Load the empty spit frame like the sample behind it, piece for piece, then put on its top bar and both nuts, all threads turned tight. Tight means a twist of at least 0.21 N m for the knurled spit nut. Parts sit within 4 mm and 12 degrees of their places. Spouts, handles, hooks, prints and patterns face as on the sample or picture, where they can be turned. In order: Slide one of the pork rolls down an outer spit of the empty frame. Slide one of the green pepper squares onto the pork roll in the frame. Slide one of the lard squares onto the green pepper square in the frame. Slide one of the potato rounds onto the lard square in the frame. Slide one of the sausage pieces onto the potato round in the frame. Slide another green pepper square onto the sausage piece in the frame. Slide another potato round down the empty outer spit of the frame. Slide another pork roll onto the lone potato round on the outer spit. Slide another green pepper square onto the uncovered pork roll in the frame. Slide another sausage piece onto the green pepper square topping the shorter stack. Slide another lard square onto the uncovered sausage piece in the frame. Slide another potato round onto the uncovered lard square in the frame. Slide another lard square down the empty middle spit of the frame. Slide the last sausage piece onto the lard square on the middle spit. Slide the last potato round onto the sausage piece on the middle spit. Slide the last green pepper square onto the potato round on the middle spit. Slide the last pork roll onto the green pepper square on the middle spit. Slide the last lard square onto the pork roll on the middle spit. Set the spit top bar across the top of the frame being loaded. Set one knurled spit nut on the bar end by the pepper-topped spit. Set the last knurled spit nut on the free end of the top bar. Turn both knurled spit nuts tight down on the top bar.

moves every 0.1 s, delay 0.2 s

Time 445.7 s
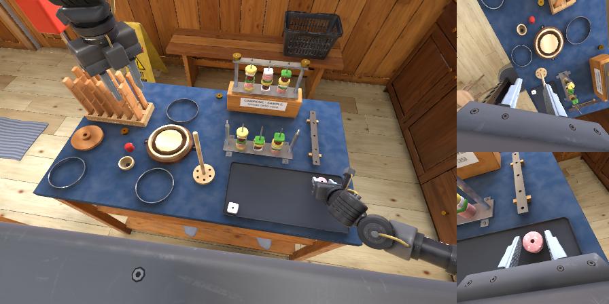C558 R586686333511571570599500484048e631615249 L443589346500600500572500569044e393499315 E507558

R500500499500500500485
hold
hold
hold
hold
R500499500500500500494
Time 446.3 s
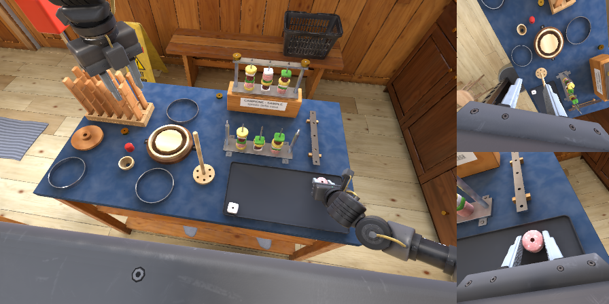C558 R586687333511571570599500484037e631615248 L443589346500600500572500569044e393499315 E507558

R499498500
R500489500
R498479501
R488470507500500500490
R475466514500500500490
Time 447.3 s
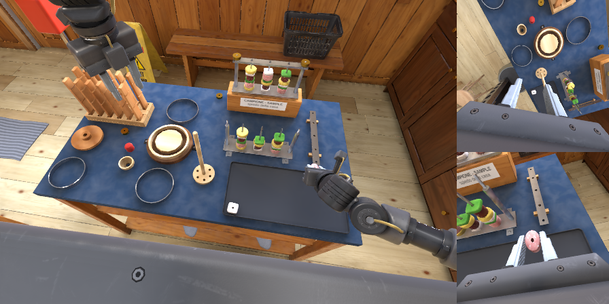C558 R574670340511571570599500484028e629616256 L443589346500600500572500569044e394499314 E507558

hold
hold
hold
R499508500500500500516
R500516500
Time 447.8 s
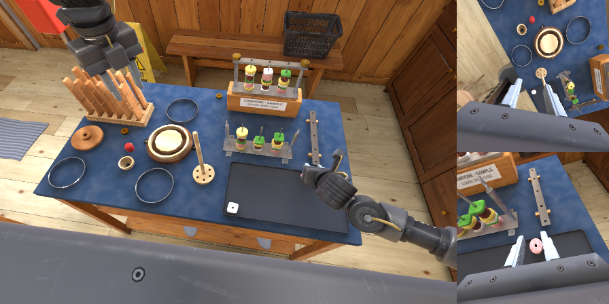C558 R574670340511571570599500484032e628616257 L443589346500600500572500569044e393499315 E507558

R500517500
R500512500
R499508500
R499504500
hold
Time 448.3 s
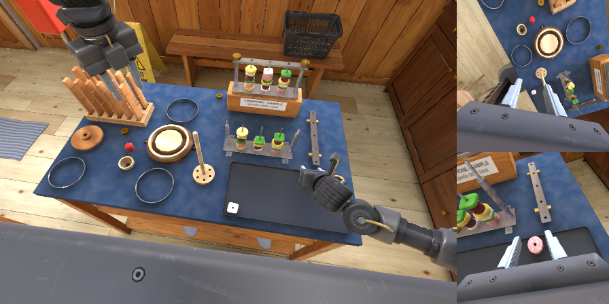C558 R574677340511571570599500484048e626618257 L443589346500600500572500569044e393499315 E507558

hold
hold
R500511500
R500521500
R499524500
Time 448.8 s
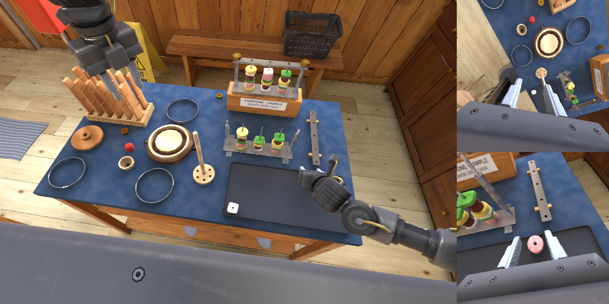C558 R574679340511571570599500484048e626618257 L443589346500600500572500569044e393499315 E507558

R499519500
R500511500
hold
hold
R500500500500500500484
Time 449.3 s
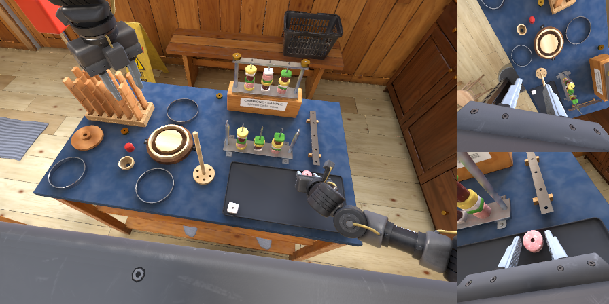C558 R574687340511571570599500484048e623621256 L443589346500600500572500569044e393499315 E507558

hold
hold
hold
R500498499
R499490499
R498479501
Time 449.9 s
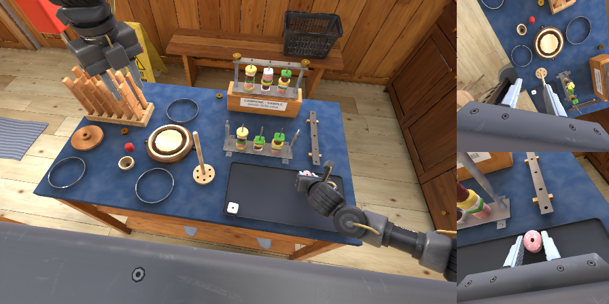C558 R574687340511571570599500484034e623621256 L443589346500600500572500569044e393499315 E507558

R489468507
R478463512
R468462518
R463466520
R461467522
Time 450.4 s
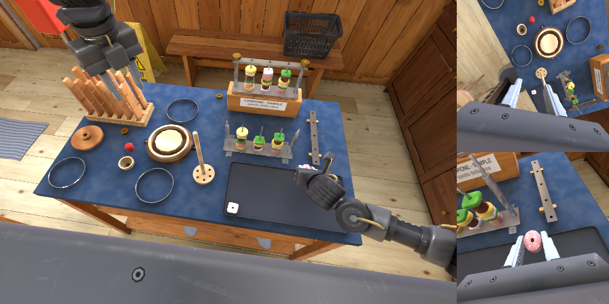C558 R568673344511571570599500484033e621620263 L443589346500600500572500569044e393499315 E507558

R461468522
R462468522
R462468521
R463470524
R463473528
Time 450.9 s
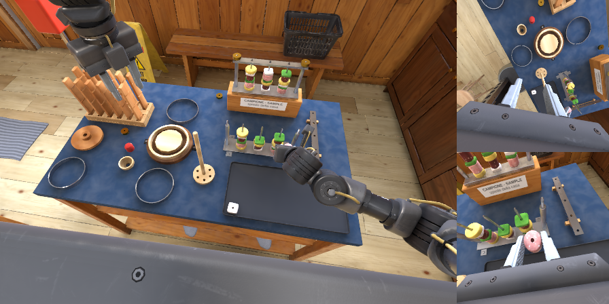C558 R548656355511571570599500484033e605622278 L443589346500600500572500569044e393499315 E507558

R470483532
R477491534500500500500
R486497527
R493499518
R498500508
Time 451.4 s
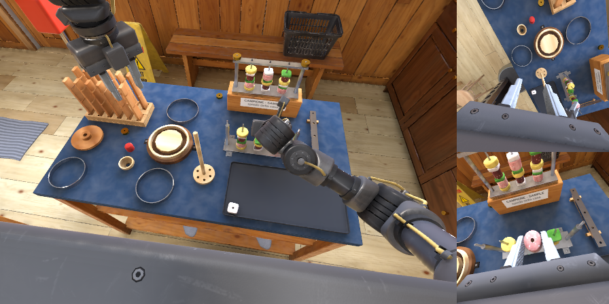C558 R533646371512571569599500484033e586623288 L443589346500600500572500569044e394499315 E507558

R500501502
R500501500
hold
R500500500
hold
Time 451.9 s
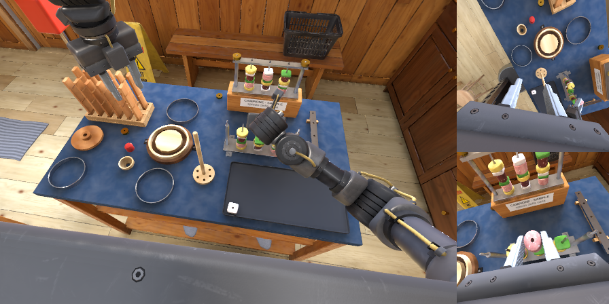C558 R531647374512571570599500484033e584623289 L443589346500600500572500569044e393499315 E507558

hold
R500504500
R500508500
R500509500
R501509500
R500509500
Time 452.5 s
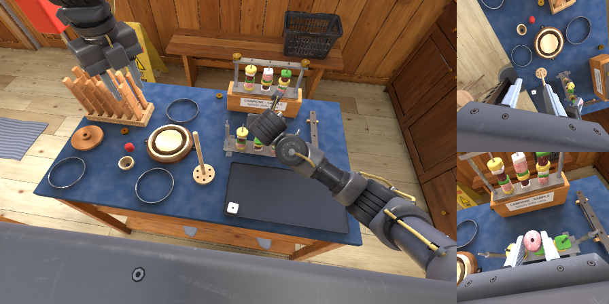C558 R531649374512571570599500484033e585623288 L443589346500600500572500569044e393499315 E507558

R500509499500500500513
R500506499
R500503500
hold
R500497500
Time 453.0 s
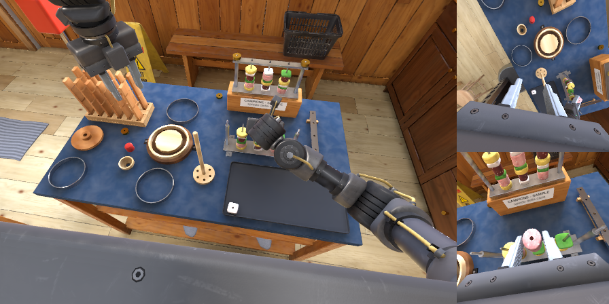C558 R531653374512571570599500484046e585624288 L443589346500600500572500569044e393499315 E507558

R500485499
R500474499
R500479500
hold
hold
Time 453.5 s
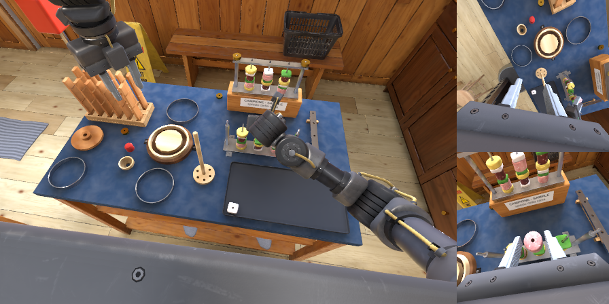C558 R531646374511571570599500484046e585623289 L443589346500600500572500569044e393499315 E507558

R500500500500500500467
hold
hold
hold
hold
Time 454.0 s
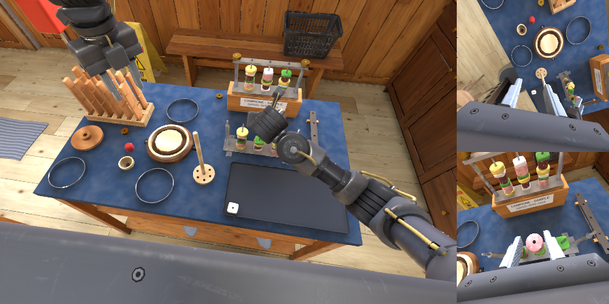C558 R531645374511571570599500484029e584623289 L443589346500600500572500569044e393499315 E507558

hold
R500501500
R500507500
R501514500
R501526499e499505494
R501539499
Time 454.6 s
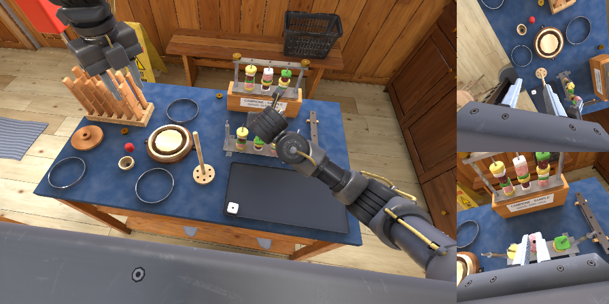C558 R531647374511571570599500484013e585623289 L443589346500600500572500569044e393499315 E507558

R500545499
R501543500
R501535500
R502525499
R501515499
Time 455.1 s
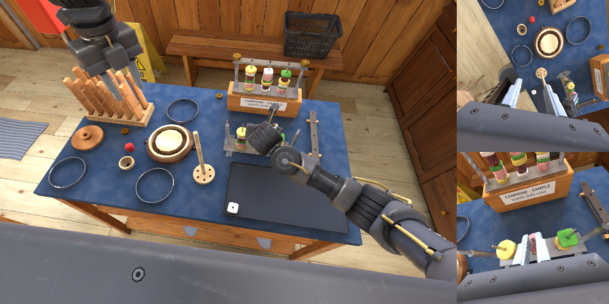C558 R531663375511570571599500484013e584626286 L443589346500600500572500569044e393499315 E507558

hold
hold
hold
hold
hold
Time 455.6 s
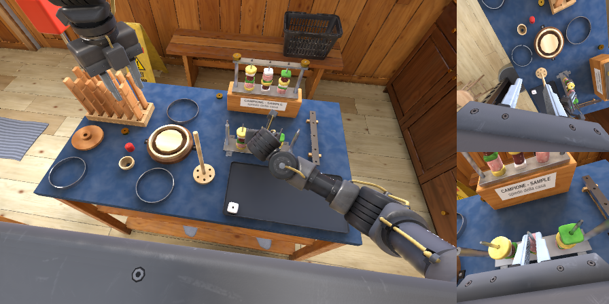C558 R531666375511570571599500484013e584626286 L443589346500600500572500569044e393499315 E507558

R502509500
R501511500
hold
hold
hold
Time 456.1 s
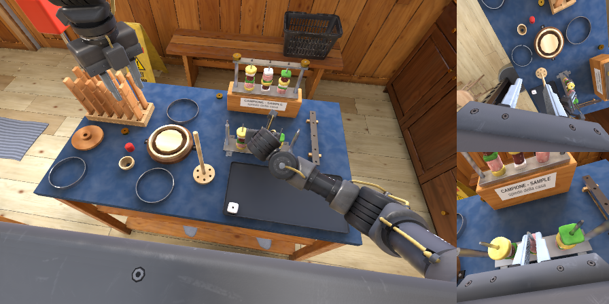C558 R531667375511569571599501484013e584626286 L443589346500600500572500569044e393499316 E507558

R502509500
hold
R502504499
R502496499
R500490495
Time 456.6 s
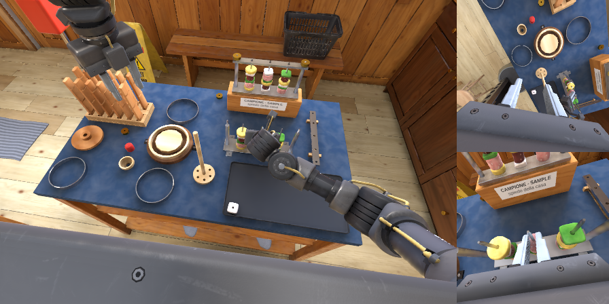C558 R531667375511570571599500484013e584626286 L443589346500600500572500569044e393499315 E507558

R498487487
R495487474
R491486462
R487492454500501500528
R483504452
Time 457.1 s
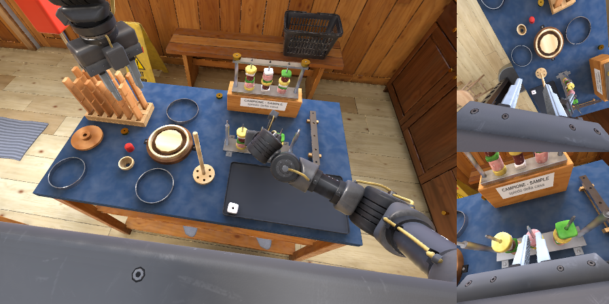C558 R530662366511571570599500484013e589623287 L443589346500600500572500569044e393499315 E507558

R481513452499501500500
R479516454499502500500
R478517454e473485524
R478517453500502499500e466488520
R478517453e464495513
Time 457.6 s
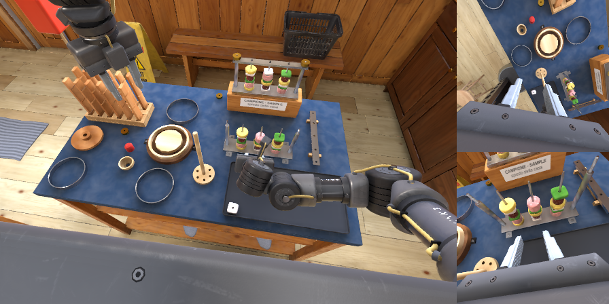C558 R520665342513571570598500482041e586612299 L443589346500600500572500569044e393499314 E507558

R478517454e462501505
R479517456499502500500e465507499
R481515460e472512492
R485512467e481514490
R490506479e489510492
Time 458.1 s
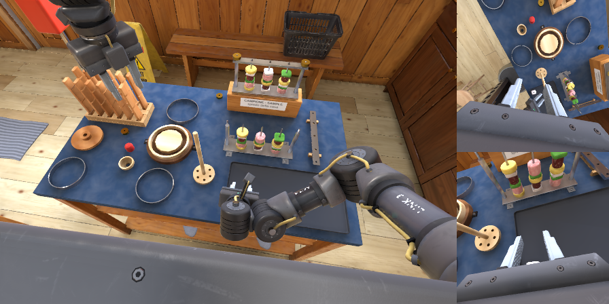C558 R509674319515571569598500479041e568613302 L443589346500600500572500569044e393499315 E507558

R494503488e494506495
R498502495e498503497
R500502499e500502498
hold
hold
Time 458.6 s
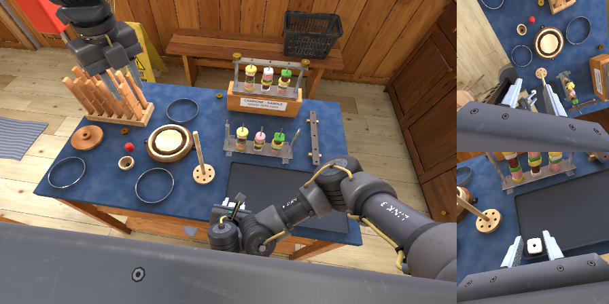C558 R505677311515571569598499479041e565616300 L443589346500600500572500569044e393499315 E507558

R500500500
hold
R500502500500501500500
R499509500500503500500
R497516500501504501500
R497519500501503501500
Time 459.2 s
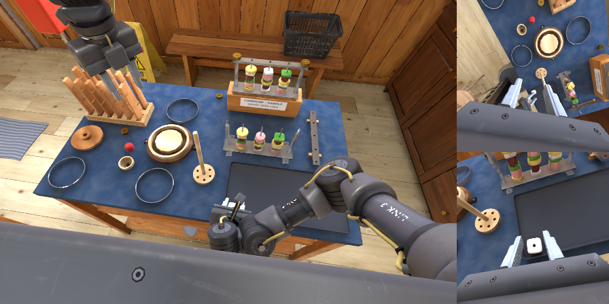C558 R505679311516571569597499477041e564617299 L443589346500600500572500569044e393499315 E507558

R499518500500502500500
R500516500
R501513499
hold
R500502500
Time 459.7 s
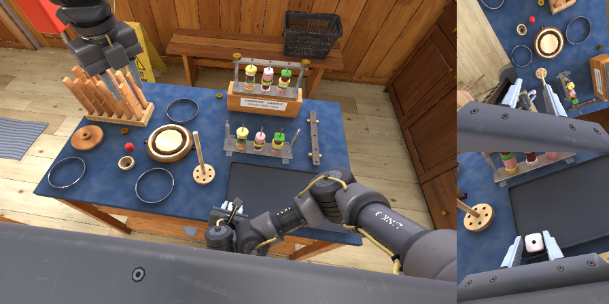C558 R504687311519571568597500474041e562621294 L443589346500600500572500569044e393499315 E507558

R500500500
R500500500500500500489
hold
hold
R501500500500500500493
R500495500
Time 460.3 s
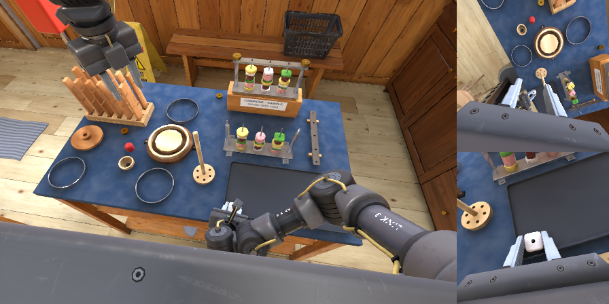C558 R504688311518571568597500474034e562621294 L443589346500600500572500569044e393499315 E507558

R500485500
R503475507500499500500
R508468519
R513466530500499500500
R517469538500498500500e529484512
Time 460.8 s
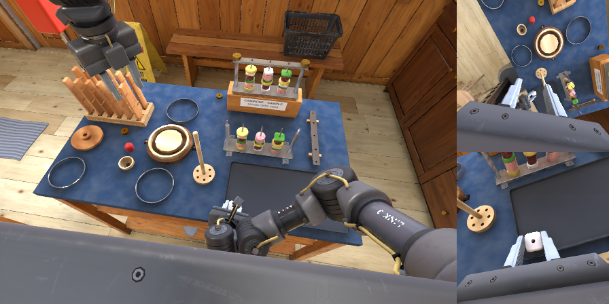C558 R505681313518571568597500475033e566617298 L443589346500600500572500569044e394499315 E507558

R519473543e531486508
R520474544501498500500
R519474543501497500500
R518473543501497500500
R518473543500498500500
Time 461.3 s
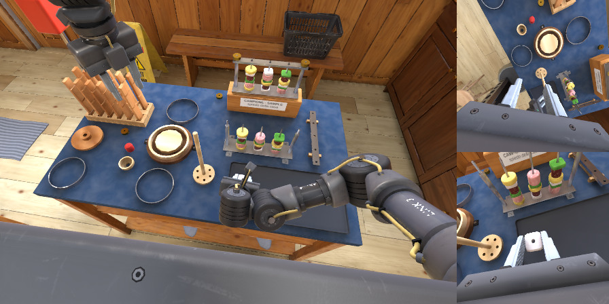C558 R514666333516571569598500478033e582613300 L443589346500600500572500569044e393499315 E507558

R519474543500498500500
R519475544501497500500
R519476545
R517481544501498500500
R515489542
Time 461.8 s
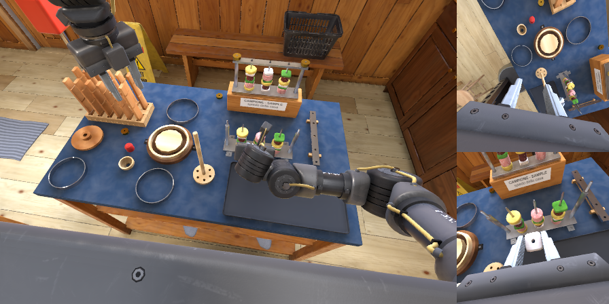C558 R524652356512571569598500482033e590619292 L443589346500600500572500569044e393499315 E507558

R511496534
R507498524
R503500513
hold
R500502500
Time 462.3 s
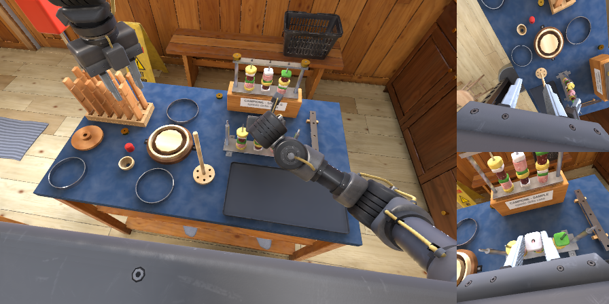C558 R531648373512571570599500484033e584623288 L443589346500600500572500569044e393499315 E507558

hold
hold
hold
R500504500
R500508499
